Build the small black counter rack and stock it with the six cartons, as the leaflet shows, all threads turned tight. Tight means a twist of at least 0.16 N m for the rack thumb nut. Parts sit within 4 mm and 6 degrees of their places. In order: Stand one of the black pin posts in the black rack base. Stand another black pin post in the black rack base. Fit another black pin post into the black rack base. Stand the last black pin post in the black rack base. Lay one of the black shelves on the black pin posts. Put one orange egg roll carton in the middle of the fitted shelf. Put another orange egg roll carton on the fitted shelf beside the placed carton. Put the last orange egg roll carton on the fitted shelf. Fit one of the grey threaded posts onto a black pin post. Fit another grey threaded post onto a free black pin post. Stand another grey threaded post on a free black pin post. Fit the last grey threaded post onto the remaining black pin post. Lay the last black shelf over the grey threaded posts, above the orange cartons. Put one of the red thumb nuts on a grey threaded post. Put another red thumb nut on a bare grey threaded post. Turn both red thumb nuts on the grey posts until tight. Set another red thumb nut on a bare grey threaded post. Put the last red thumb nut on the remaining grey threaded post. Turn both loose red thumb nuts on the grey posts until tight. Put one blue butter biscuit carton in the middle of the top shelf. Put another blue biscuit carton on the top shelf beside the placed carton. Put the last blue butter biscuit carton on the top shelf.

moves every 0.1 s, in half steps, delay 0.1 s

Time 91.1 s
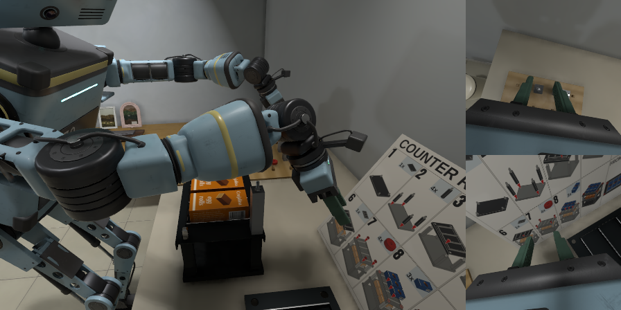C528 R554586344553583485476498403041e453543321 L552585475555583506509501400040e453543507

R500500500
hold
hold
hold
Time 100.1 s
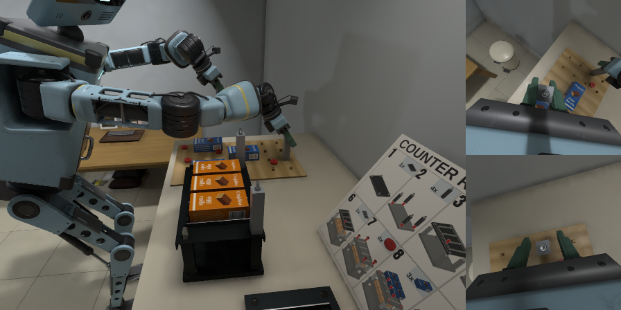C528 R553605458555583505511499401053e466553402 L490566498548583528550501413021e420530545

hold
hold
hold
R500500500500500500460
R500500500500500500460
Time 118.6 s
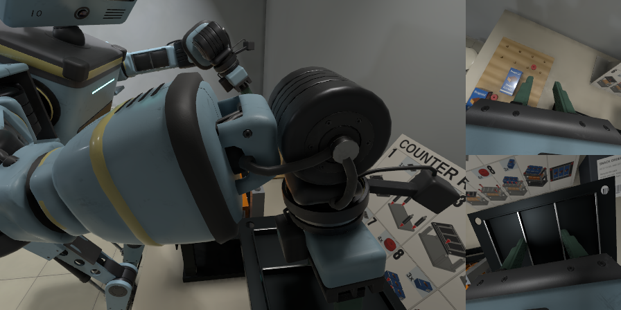C528 R527565297519598502510501401069e443532300 L516557433554583515526500403040e460526496

R476426551
R463460573
R456486586500498500500e474502480
R456496592e478504484
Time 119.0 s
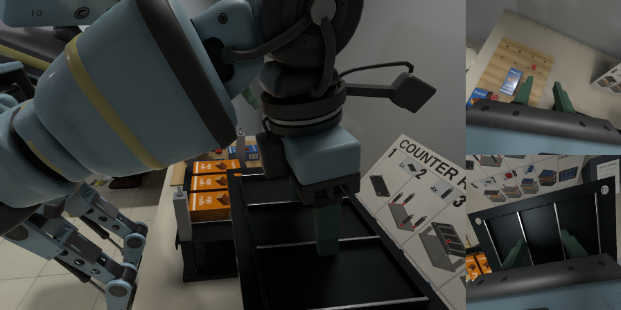C528 R521552310520598502510500400069e439530298 L516557433554583515526500403040e460526496

R454500593e489504491
R454502596e497504497
R453500595e500500500
R454498593
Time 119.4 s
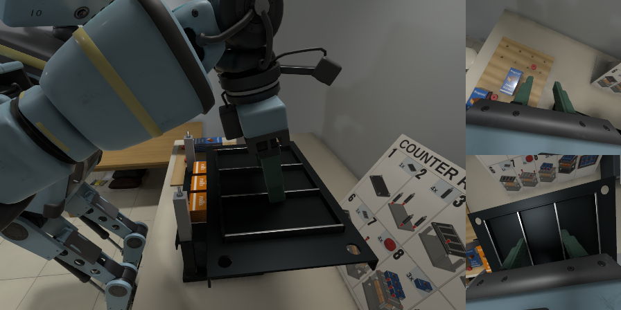C528 R511552330520598502510499401069e438530296 L516558433554583515526500403040e460526496

R454500596501500502500
R454502596
R456500595
R454500593
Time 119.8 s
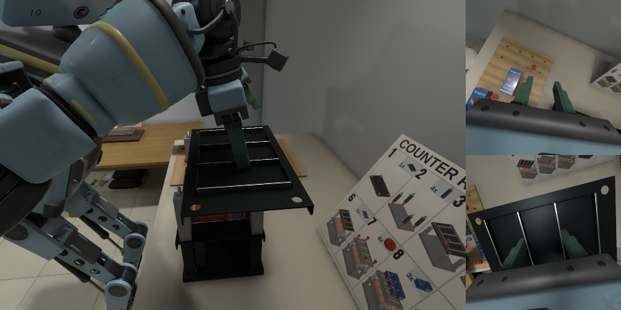C528 R501552351520598501510499400069e442530300 L516557433554583515526500403040e460526496

R458502585e527490524
R466504570e523488523
R477502547
R490500522
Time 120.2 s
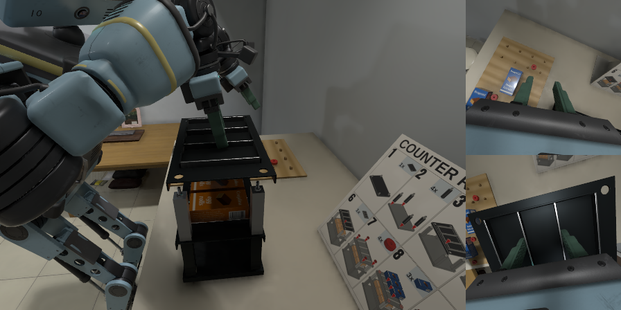C528 R493553368520598502510500401069e447528305 L516557433554583515526500403040e460526496

hold
R500500500501500502500
hold
R500510497
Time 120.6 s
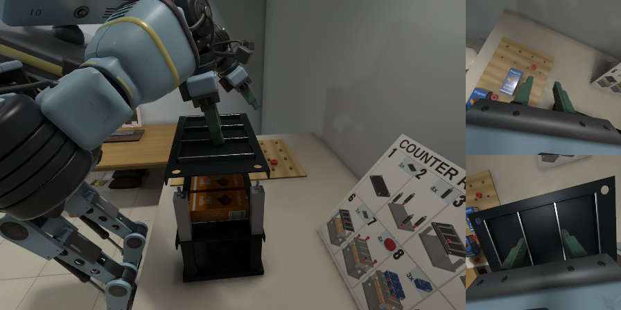C528 R492553369519598502510500401069e447528305 L516557433554583515526500403040e460526496

R499532496499500498500
R499538496
hold
R500500500
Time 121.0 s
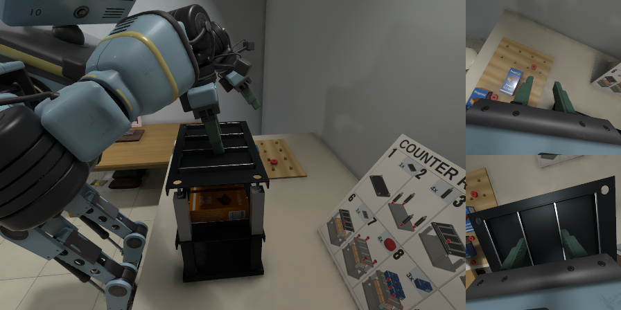C528 R492559368520598502510500401069e446531303 L516557433554583515526500403040e460526496

hold
hold
R500500500
R500502500499500498500
